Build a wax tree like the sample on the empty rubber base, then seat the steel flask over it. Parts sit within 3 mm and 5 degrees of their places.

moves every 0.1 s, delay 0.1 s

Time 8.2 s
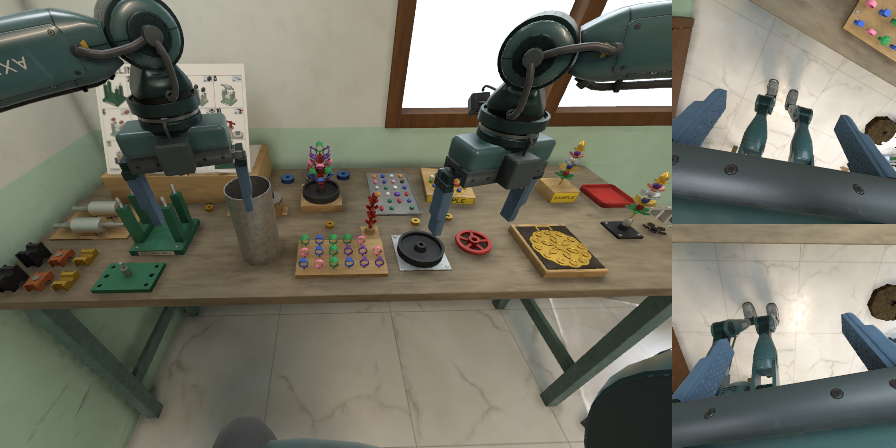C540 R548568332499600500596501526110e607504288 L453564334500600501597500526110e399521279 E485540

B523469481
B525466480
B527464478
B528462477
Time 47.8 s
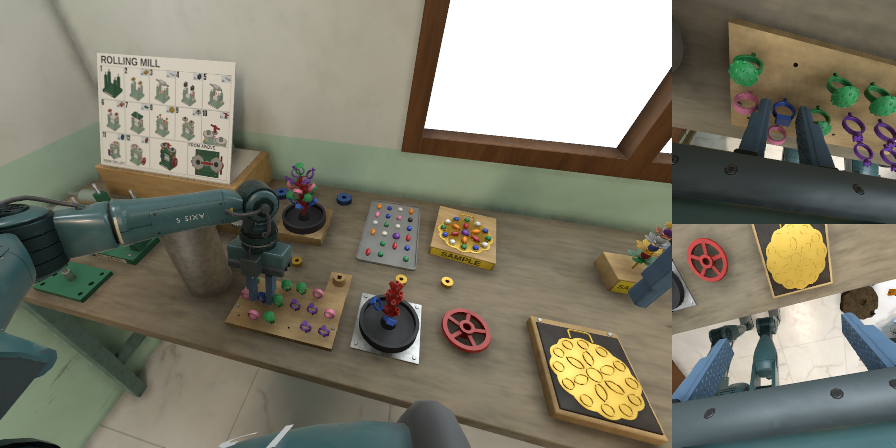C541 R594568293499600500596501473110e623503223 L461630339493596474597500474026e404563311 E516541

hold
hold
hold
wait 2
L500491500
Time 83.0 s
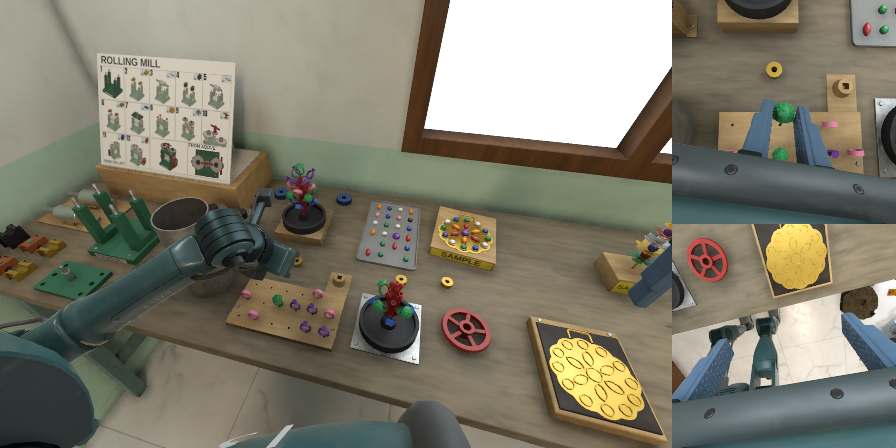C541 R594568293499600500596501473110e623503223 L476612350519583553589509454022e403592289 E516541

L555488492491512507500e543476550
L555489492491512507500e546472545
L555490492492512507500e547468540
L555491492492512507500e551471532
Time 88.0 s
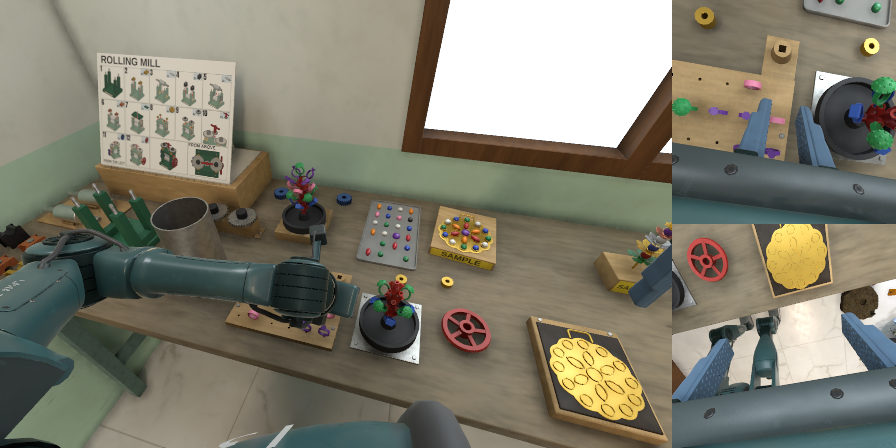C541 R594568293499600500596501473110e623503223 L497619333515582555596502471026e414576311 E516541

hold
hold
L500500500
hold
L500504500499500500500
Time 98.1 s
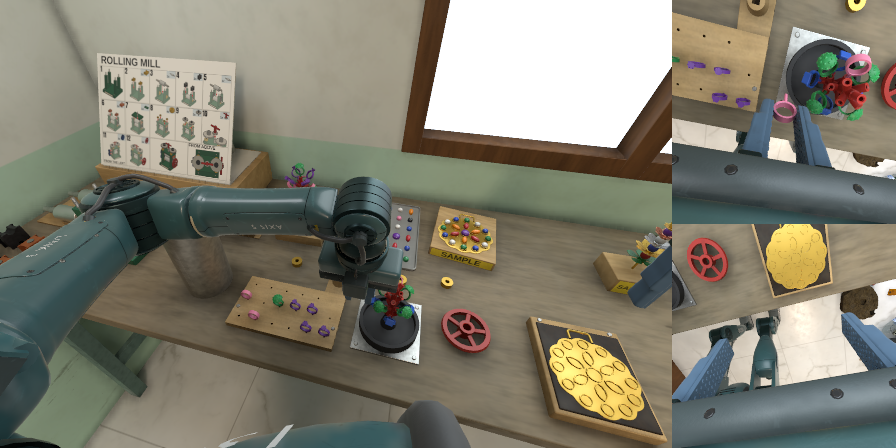C541 R594568293499600500596501473110e623503223 L511605323504598521597501475022e433562323 E516541

L530496485517500496500e536490505
L524504495515500496500e527491503
L514509503510500497500
L507510506
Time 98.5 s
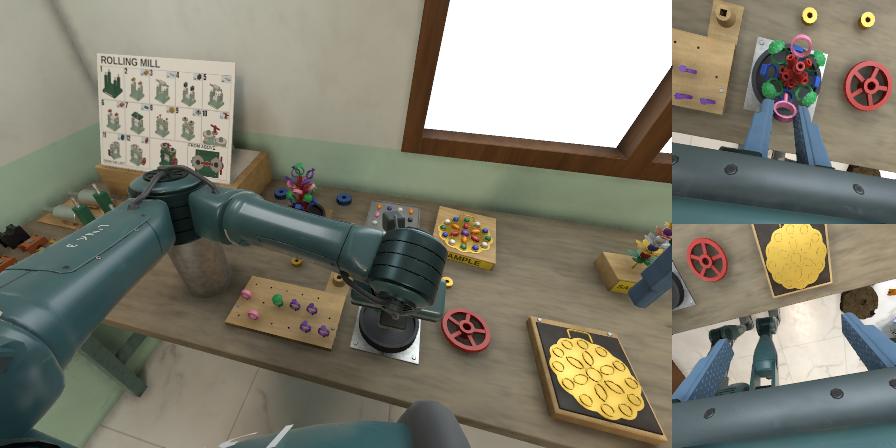C541 R594568293499600500596501473110e623503224 L522604319509590543597502475022e447559325 E516541

L502506505
L500502502500500500500
hold
hold
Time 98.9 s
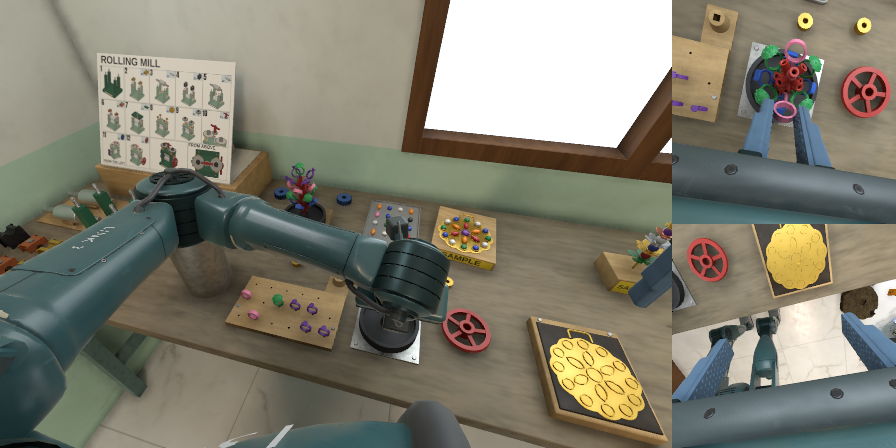C541 R594568293499600500596501473110e623503223 L524606320510589544597502475022e448560325 E516541

L500502502
L500503503
L500503503
L501503502
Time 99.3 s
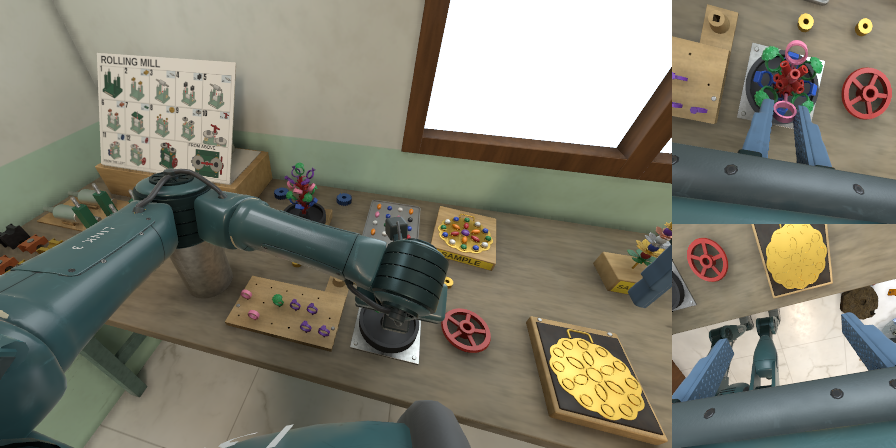C541 R594568293499600500596501473110e623503223 L523607321510589544597502475022e448560325 E516541

L501503503
L501504503
L501504503
L501504503
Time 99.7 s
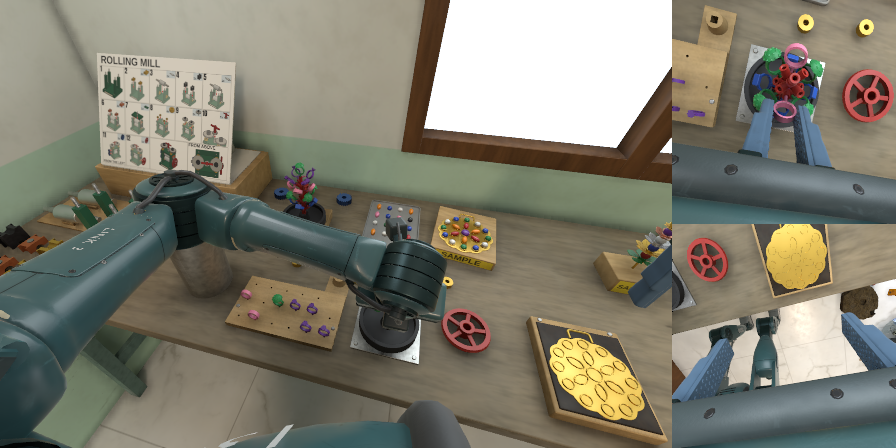C541 R594568293499600500596501473110e623503223 L524609322510589544597502475022e448561325 E516541

hold
L500501501
hold
hold
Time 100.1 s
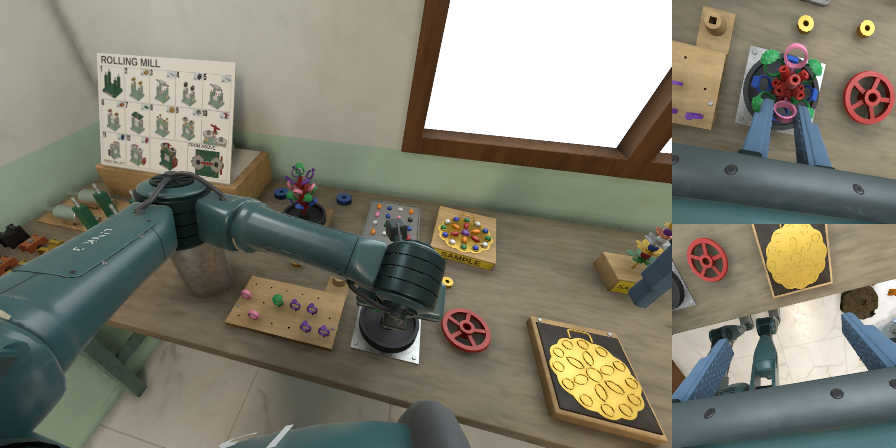C541 R594568293499600500596501473110e623503223 L524609323510589544597502475022e448561325 E516541

L500501500500500500504
hold
hold
hold
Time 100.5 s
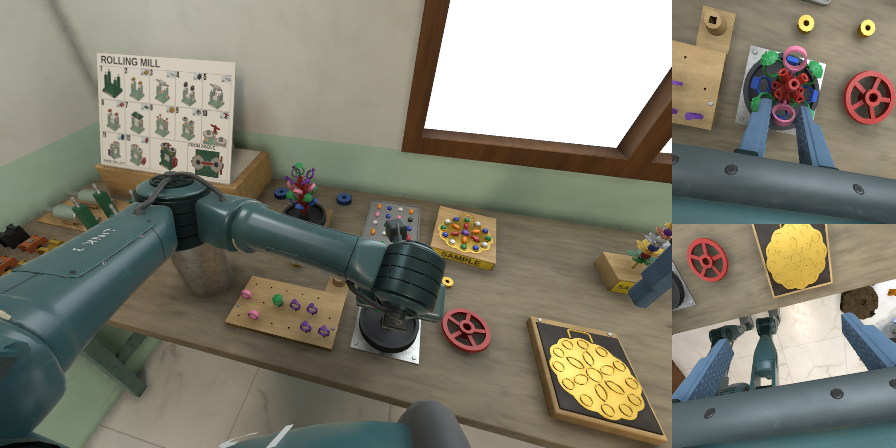C541 R594568293499600500596501473110e623503223 L524610323510589544597502475026e448561325 E516541

L500498499
L499492495
L497485491
L493480489501500500500
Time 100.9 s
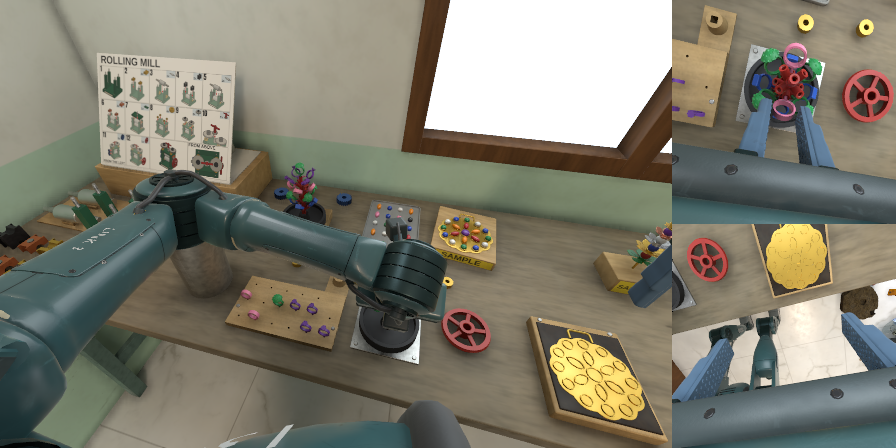C541 R594568293499600500596501473110e623503223 L524608321510589544597502475026e448561325 E516541

L486479490e493484504
L471485497502500500500e476479504
L457493507503500500500e456483501
L449501515502500499500
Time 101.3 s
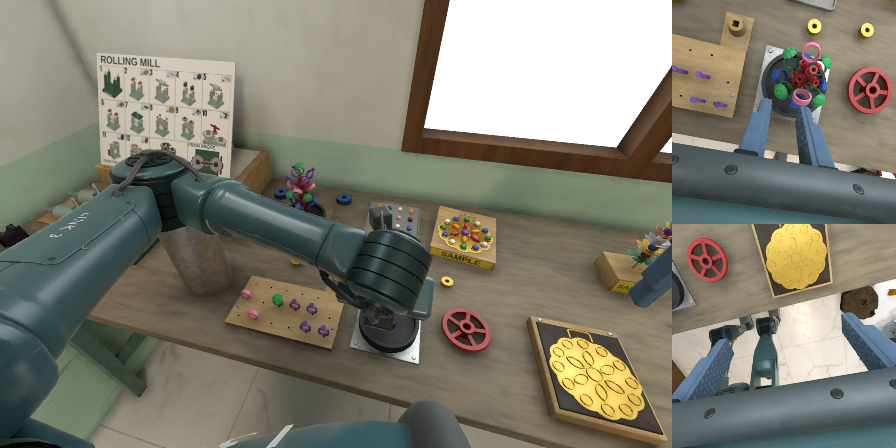C541 R594568293499600500596501473110e623503223 L515600319510588547597502475026e444554326 E516541

L447505519502500499500
L447508520503500500500
L448509520503500500500
L449510521502500499500
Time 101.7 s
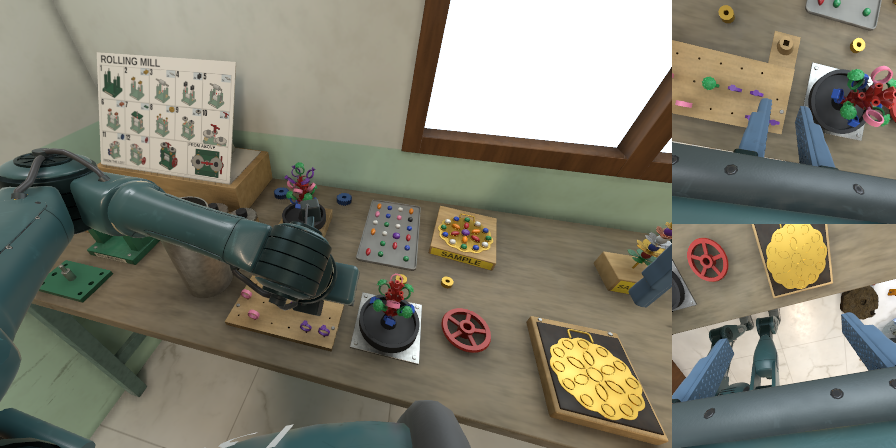C541 R594568293499600500596501473110e623503223 L493602327511586550597502475026e418551321 E516541

L449511522502500499500
L449512522503500500500
L449513521503500500500
L451516521503500499500
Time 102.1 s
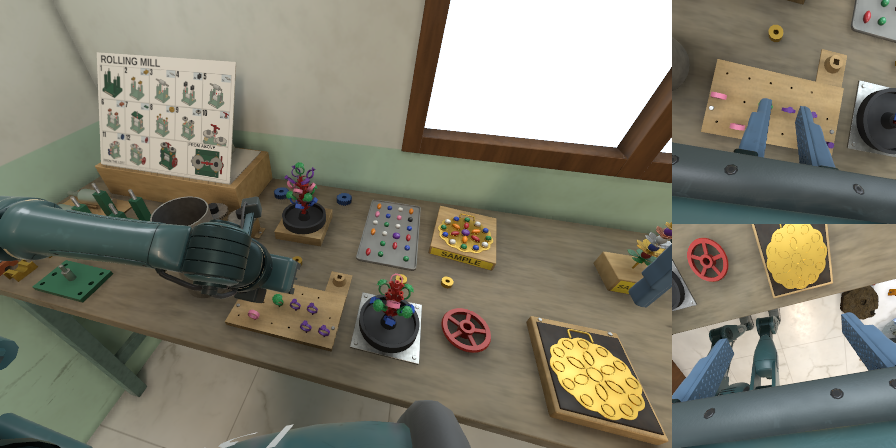C541 R594568293499600500596501473110e623503223 L472607336513584553597502475026e393550306 E516541

L454520519502500499500
L465523515502500500500
L477525510502500500500
L489523505
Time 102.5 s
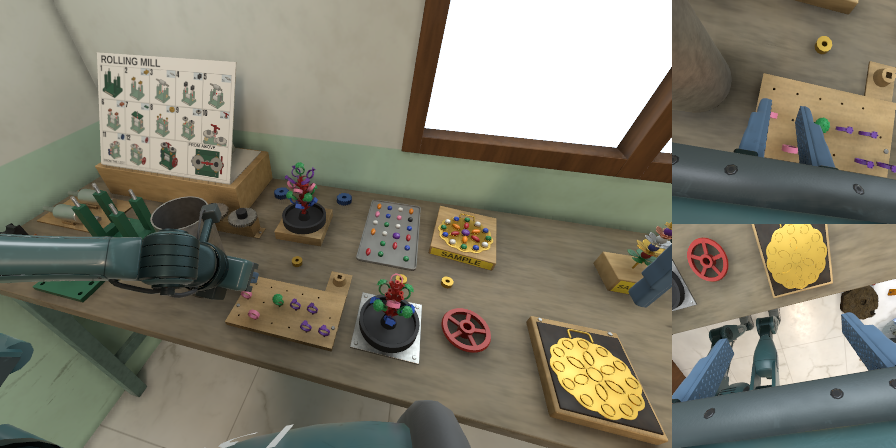C541 R594568293499600500596501473110e623503223 L455616343513582555597502474026e380548290 E516541

L496517502
L500509500
hold
hold
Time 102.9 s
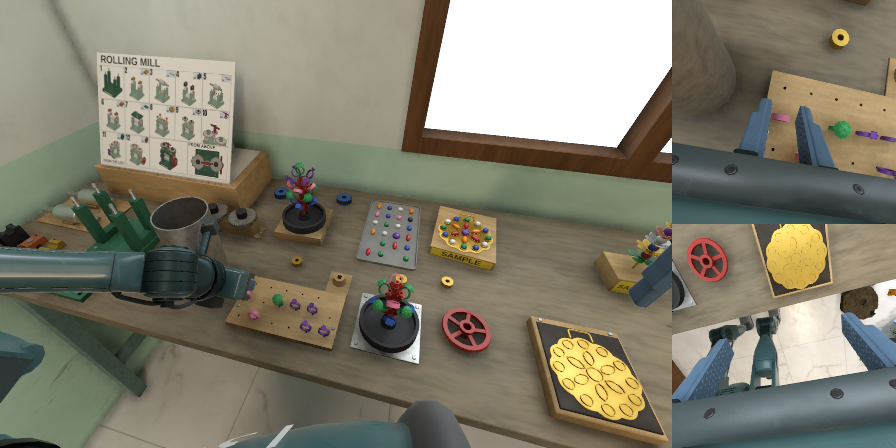C541 R594568293499600500596501473110e623503223 L453622344513582556597502474026e379549289 E516541

hold
L500506500
L500512500500500499500
L500516500
L500515500
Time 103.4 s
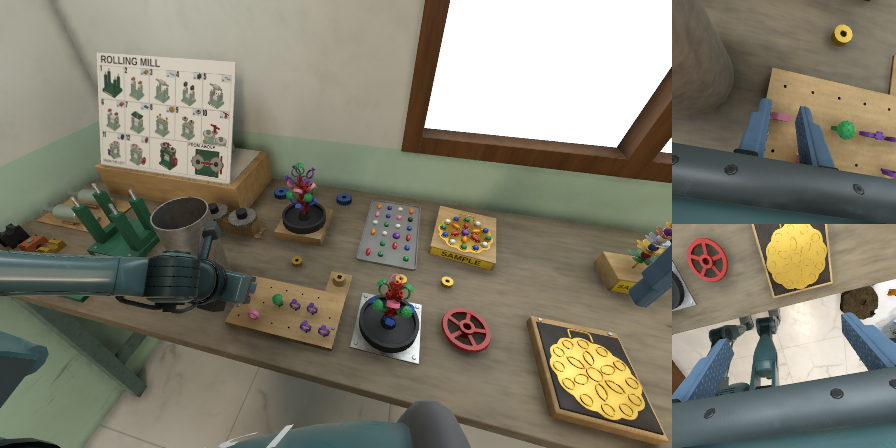C541 R594568293499600500596501473110e623503223 L453625344514582556597501474026e380550290 E516541

L500512500
L500508500
hold
hold
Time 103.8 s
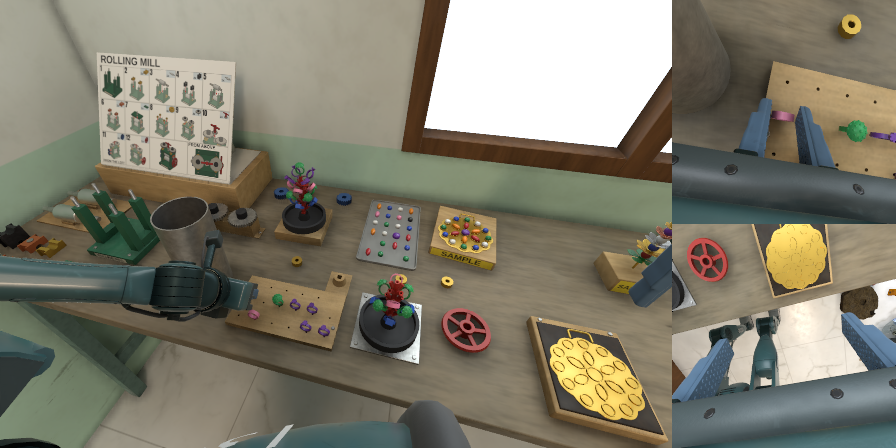C541 R594568293499600500596501473110e623503223 L453630344514582556597501474026e381552291 E516541

hold
L500500500500500500495
hold
hold
hold
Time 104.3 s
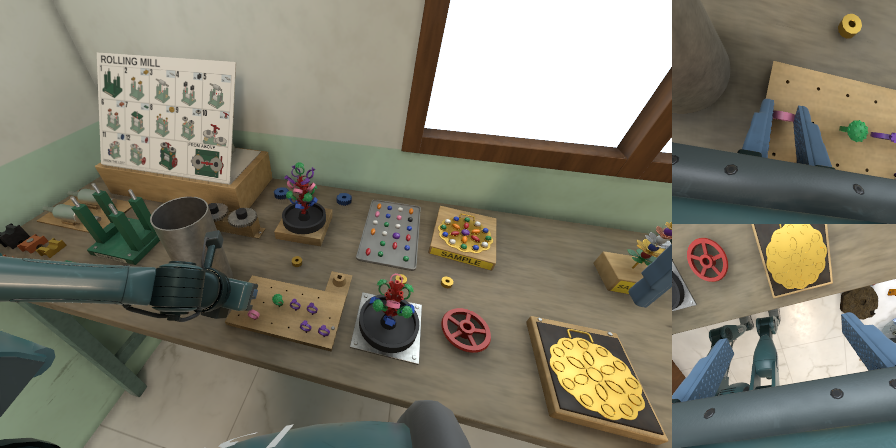C541 R594568293499600500596501473110e623503223 L453630344514582556597501474022e381552291 E516541

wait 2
L500492500
L500482500500499500500
L502476500498494499500
L506476499495488497500
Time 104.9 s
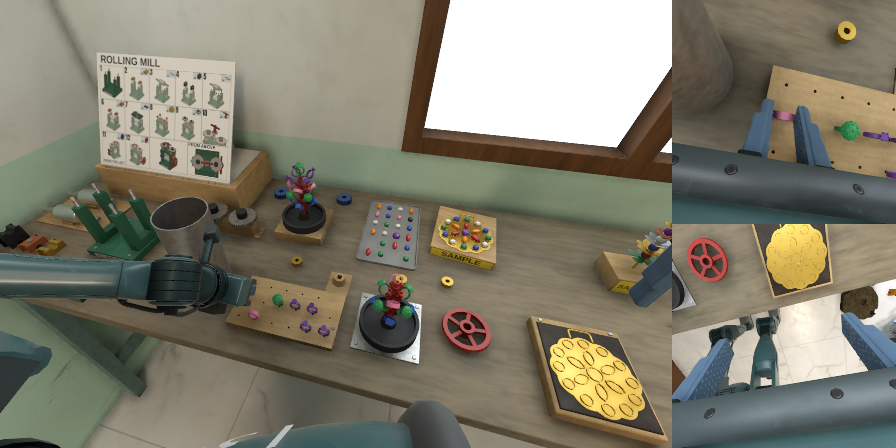C541 R594568293499600500596501473110e623503223 L453625344514582556597501476022e380551290 E516541

L512479498493485496500
L517482497492483495500
L521485496492483495500
L523487495492483495500
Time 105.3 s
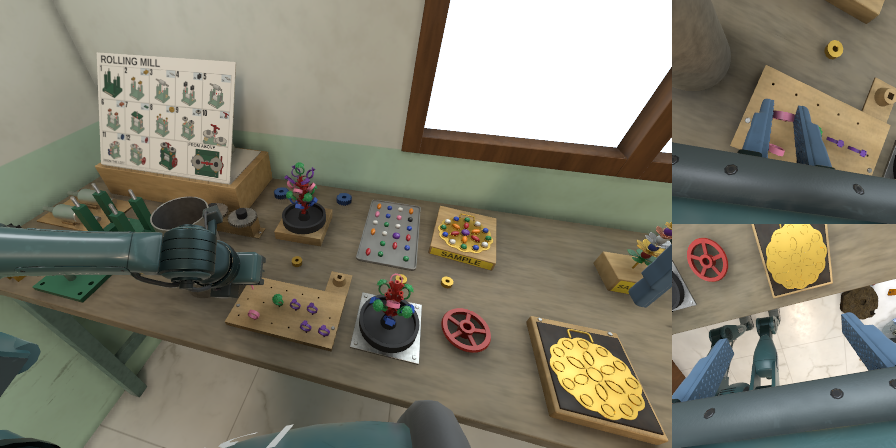C541 R594568293499600500596501473110e623503223 L458616343507586550600493498022e383550295 E516541

L525488496492483495500
L526489496492483495500
L526490496492483495500e527499525
L526490495492483496500e528499524
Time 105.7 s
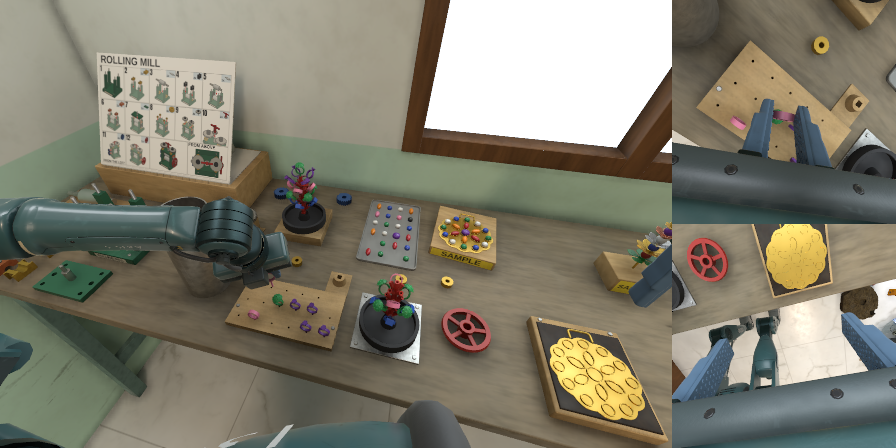C541 R594568293499600500596501473110e623503223 L467612341503591542597487521022e392552305 E516541

L526491495492483496500
L527491495492483495500
L528491495492483495500
L528491495492483495500
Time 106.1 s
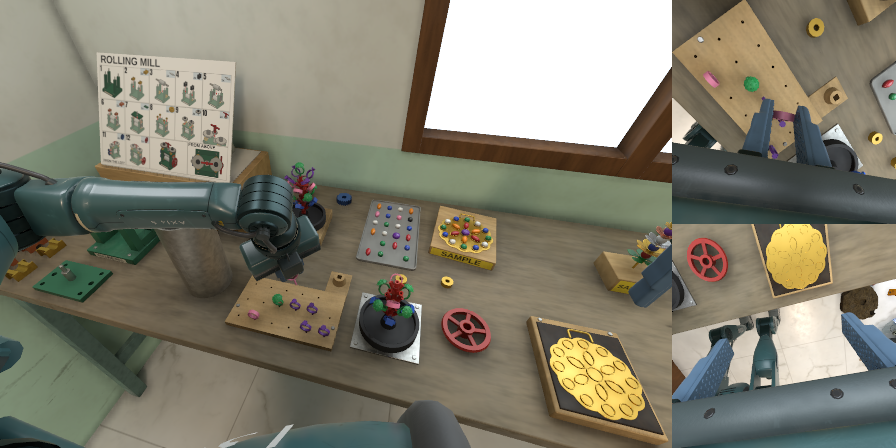C541 R594568293499600500596501473110e623503223 L480607339500595530586485548022e404552314 E516541

L528492495492483495500
L527493495492483495500
L528493495492483495500
L528493495492483495500
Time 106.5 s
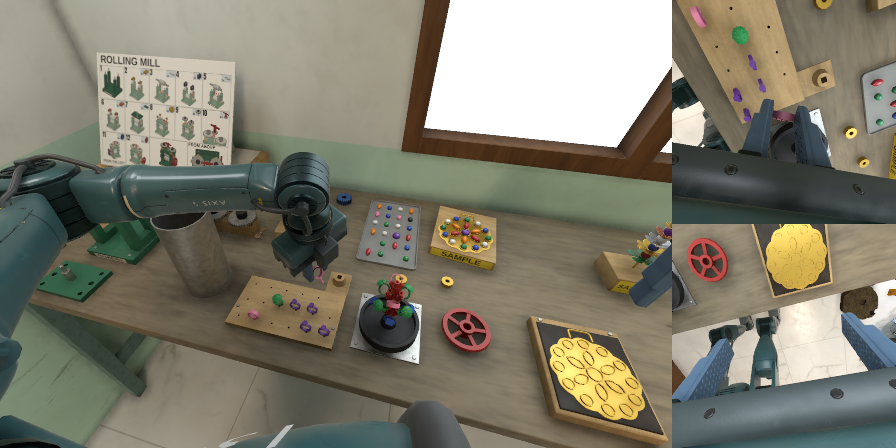C541 R594568293499600500596501473110e623503223 L492604337501598519570486570022e415554320 E516541

L528494494492483495500
L528496494492483495500
L528498495493483495500
L527500495493483495500
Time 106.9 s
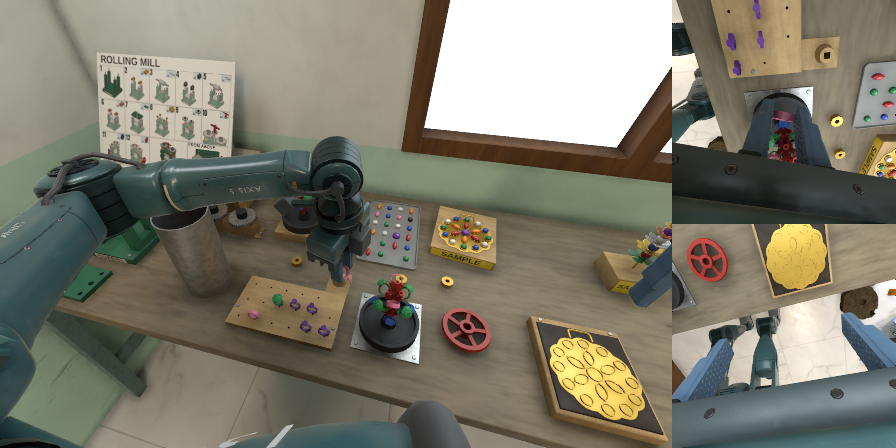C541 R594568293499600500596501473110e623503223 L502602334504600509552490585022e425555323 E516541

L525504494492483495500
L523509494492484495500
L518511496495490496500
L512510497498495498500
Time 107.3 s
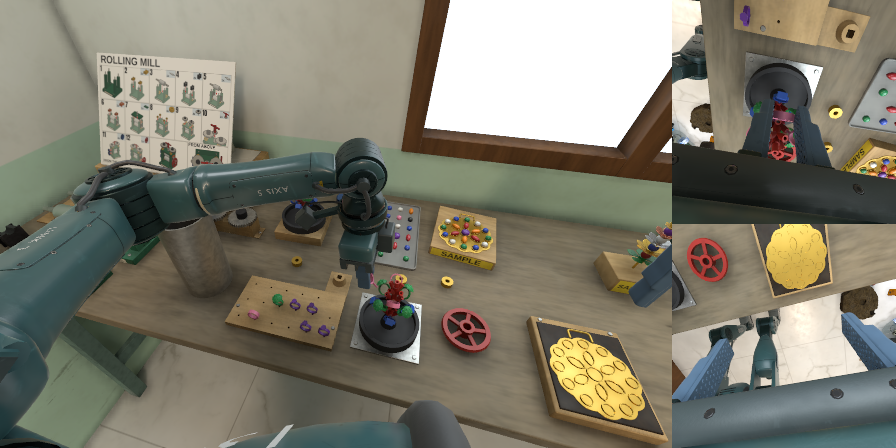C541 R594568293499600500596501473110e623503223 L513603332510599499530498596022e433559324 E516541

L505506499
L502502499
hold
hold
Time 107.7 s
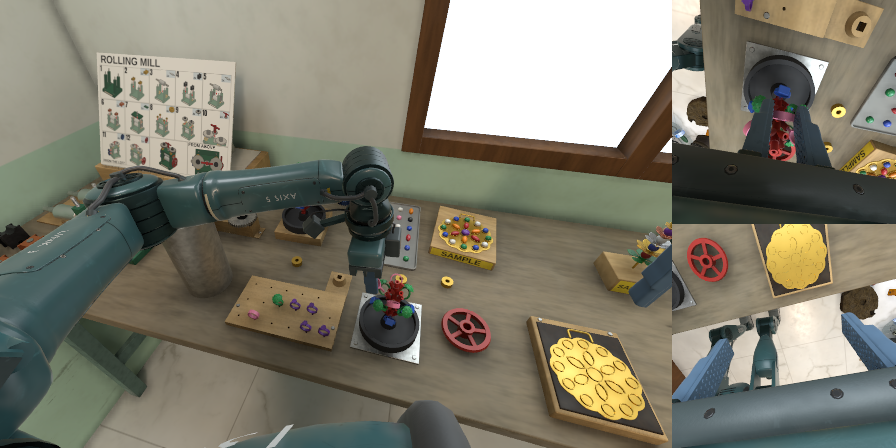C541 R594568293499600500596501473110e623503223 L516606331512599498525499597022e435561324 E516541

L501501500
L502502499
L503503498
L503503499
L503504499
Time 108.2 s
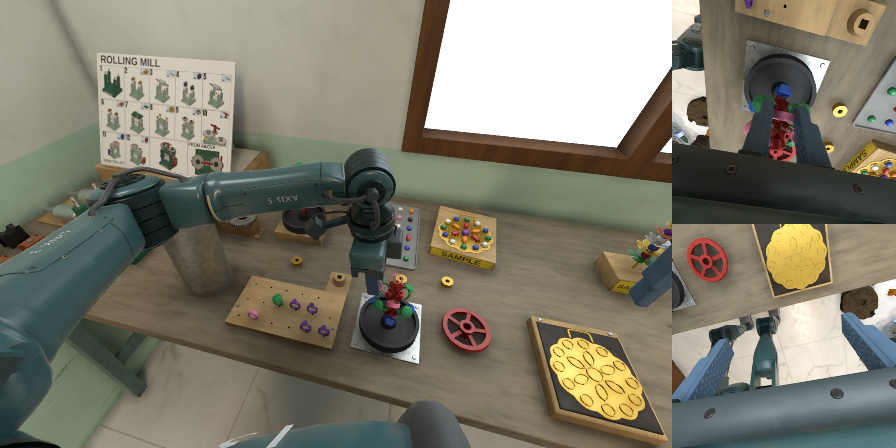C541 R594568293499600500596501473110e623503223 L517607331512599498525499597022e436561324 E516541

L503504499
L503504499
L503504500
L502503500
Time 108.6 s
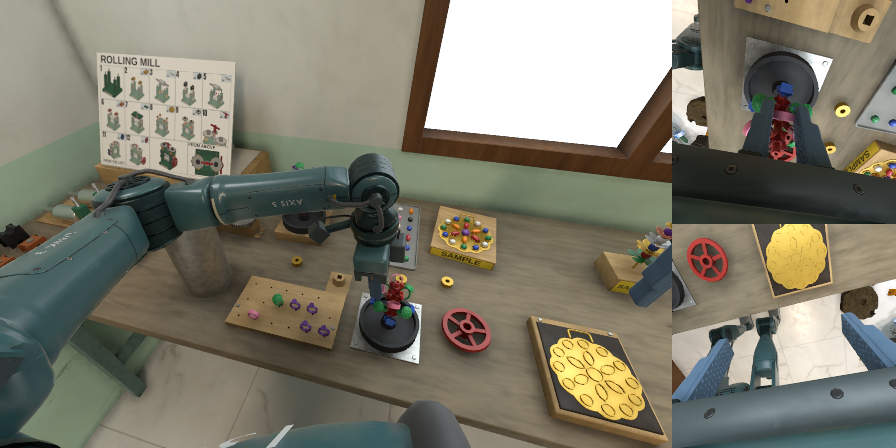C541 R594568293499600500596501473110e623503223 L518608330512599498525499597022e437562324 E516541

L501501500
hold
hold
L500500500499500500504
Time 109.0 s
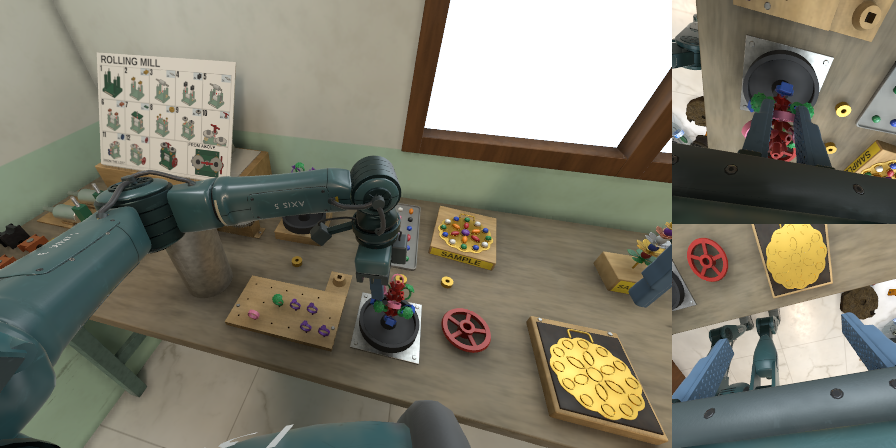C541 R594568293499600500596501473110e623503223 L519609330512599498525499597022e437562324 E516541

hold
hold
hold
L498496500
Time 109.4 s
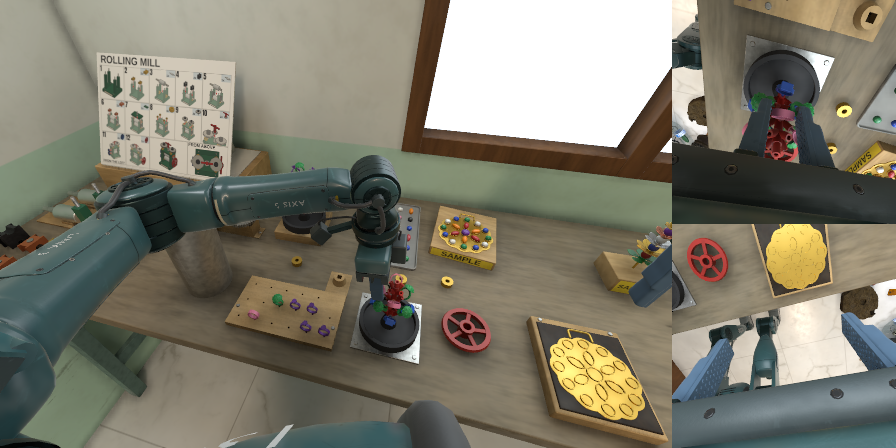C541 R594568293499600500596501473110e623503223 L519609330512599497525500597026e437562324 E516541

L495488501
L491481502500503500500
L487480502500509500500
L483484502499514499500
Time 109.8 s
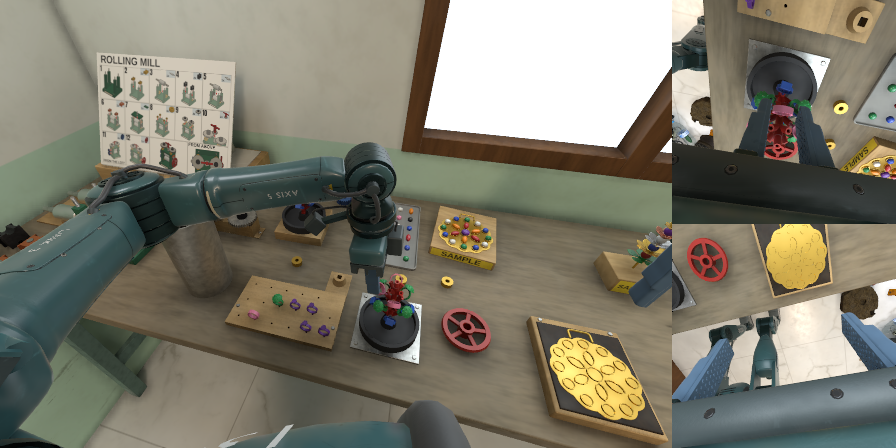C541 R594568293499600500596501473110e623503223 L516604331512599497528499596026e436560324 E516541

L479490501498518499500
L475496501498519499500
L473500500498520499500
L472503500498520499500
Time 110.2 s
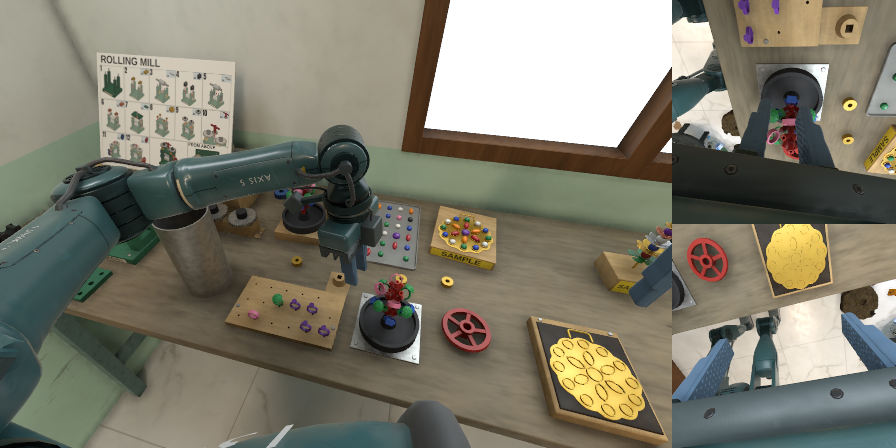C541 R594568293499600500596501473110e623503223 L508600331512599492549501587026e428557323 E516541

L471505499498520499500
L471506499498520499500
L471507499498520499500
L471507499498520500500
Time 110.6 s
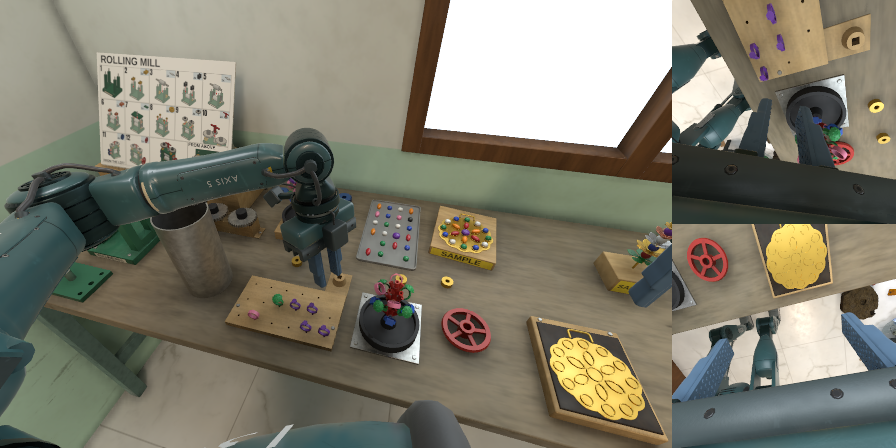C541 R594568293499600500596501473110e623503223 L495602331511598486574502567026e418558320 E516541

L470508499498519500500
L471509499498519499500
L471509499498520499500
L471509499498520499500
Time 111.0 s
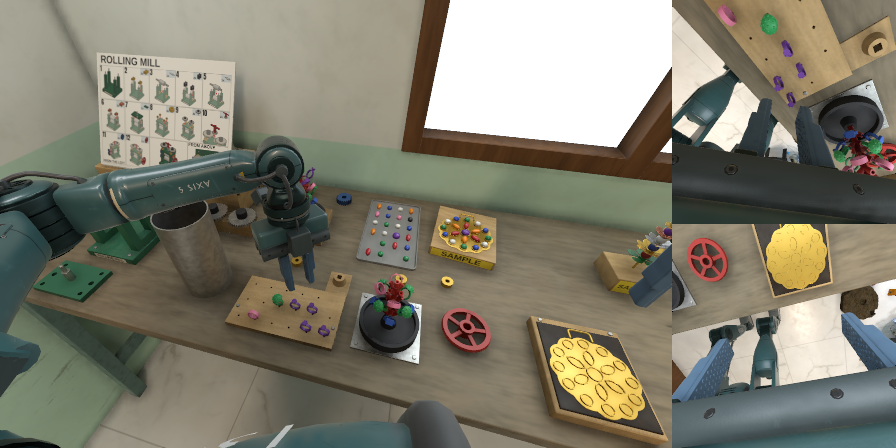C541 R594568293499600500596501473110e623503223 L483606331507598481590502544026e409558316 E516541

L471510499498520499500
L472510499498520499500
L473510499498520499500
L474512499498520500500
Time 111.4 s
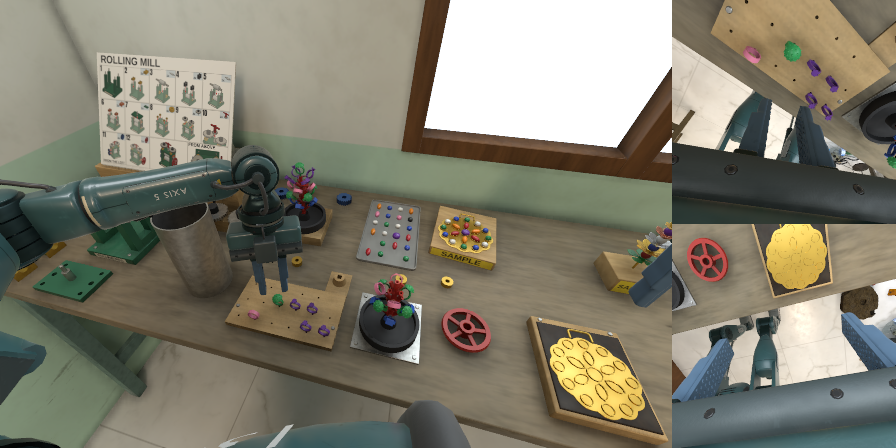C541 R594568293499600500596501473110e623503223 L471610330502597476599501516026e402558311 E516541

L475514499498520500500
L478516499498520499500
L483519499498520499500
L489520500499516499500
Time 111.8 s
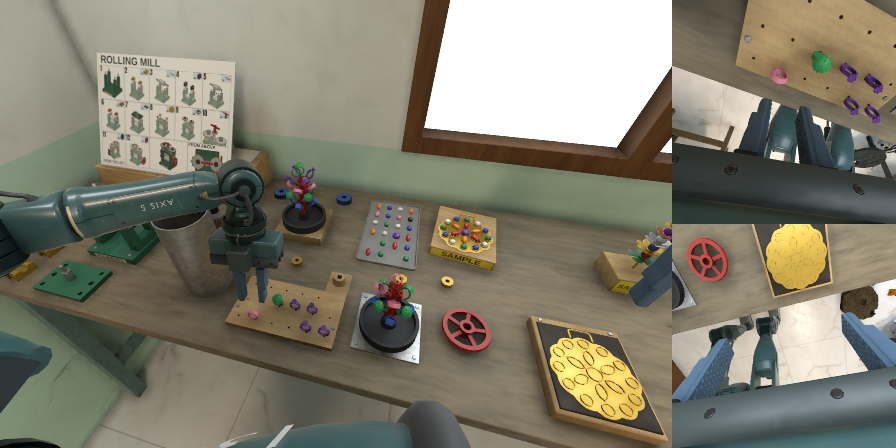C541 R594568293499600500596501473110e623503223 L462615330497597474600501490026e397558308 E516541

L495517500499510499500
L498512500
L500505500500501500500
hold
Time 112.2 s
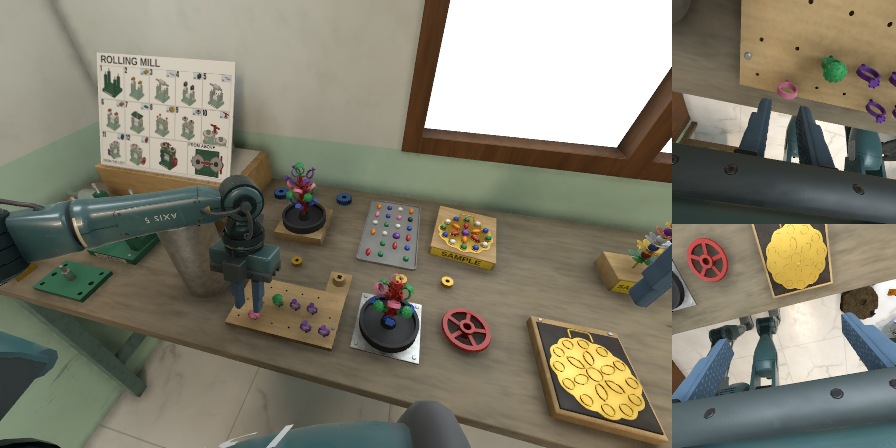C541 R594568293499600500596501473110e623503223 L459622330493596473597499474026e397560307 E516541

hold
L501506500
L501513500
L500517500
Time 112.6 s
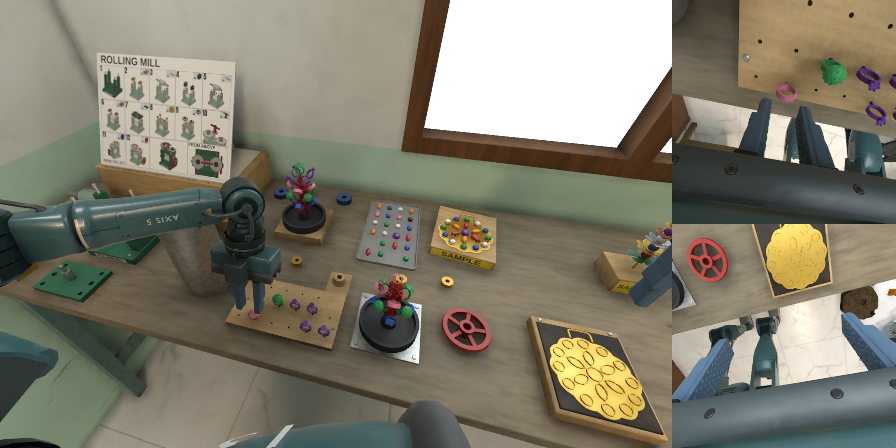C541 R594568293499600500596501473110e623503223 L459624330493596474597500474026e397561307 E516541

L500516500
L500512499
L500508499
L500504500
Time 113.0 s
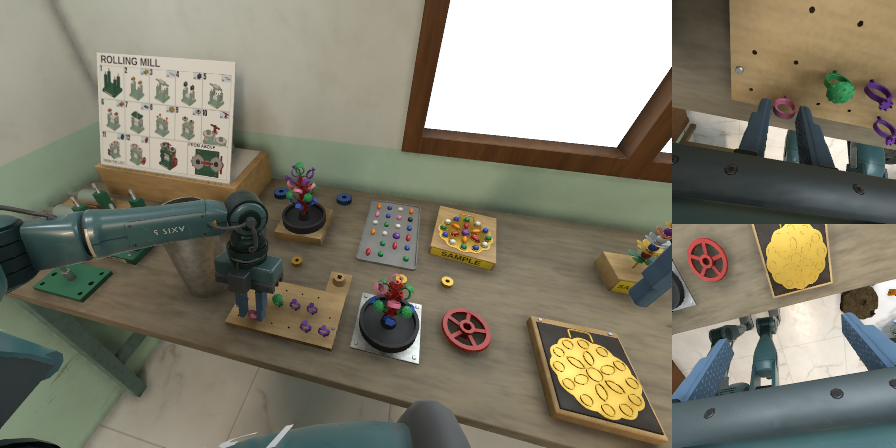C541 R594568293499600500596501473110e623503223 L459630330493596473597500474026e398563307 E516541

hold
hold
L500500500501500500495
hold
L500500500
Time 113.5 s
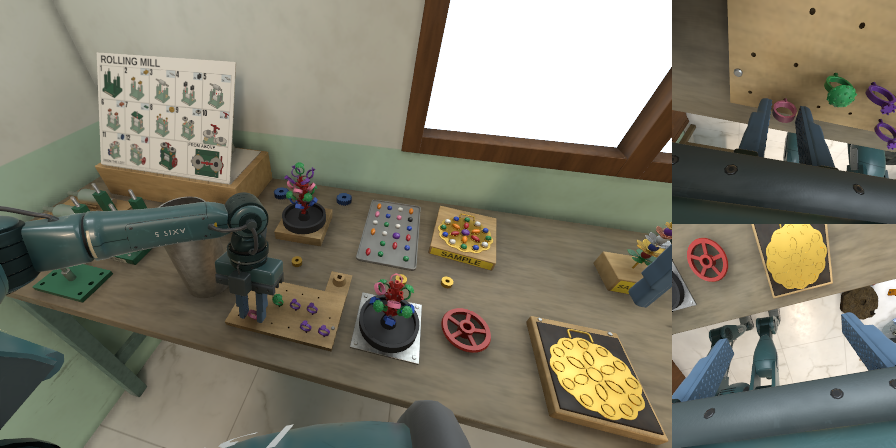C541 R594568293499600500596501473110e623503223 L459630330493596474597500474025e398563307 E516541

hold
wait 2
L500491500
L501482500
L504475500503495502500e497488502
